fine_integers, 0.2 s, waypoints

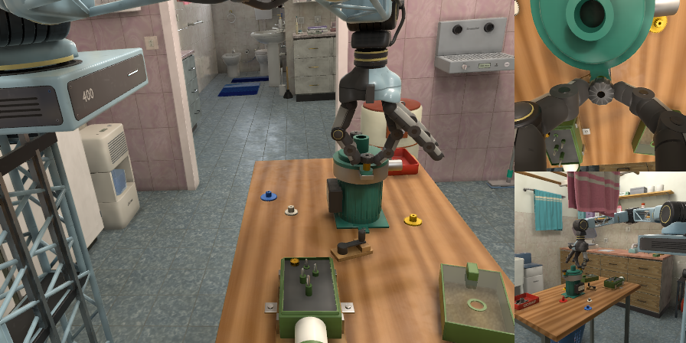R 640 109 187, 0 0 -100, 99 -17 0, 21, tips 0 -23 177, 30 126 155, 0 22 179, -30 126 156. Base. Camera 486 -658 488, -8 92 -39, 100 6 -7
63982,10949,18712,-23988,-20240,-19,2148,0,-2255,17654,3034,12603,15544,0,2223,17922,-3034,12602,15564,0,0,0

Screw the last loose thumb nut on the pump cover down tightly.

63992,10949,18698,-24764,-19283,-19,855,0,-1855,17454,3034,12550,15597,0,1423,17622,-3034,12547,15617,3,0,-1
